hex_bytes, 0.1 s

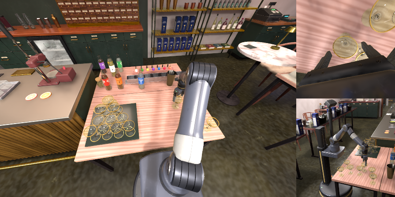R 261 653 599, 0 100 0, 79 0 62, 98. Base. Head -7 48. Camera 777, 0 74 67, 100 0 0

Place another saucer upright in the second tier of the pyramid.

8008008008008008001BE800800800800800
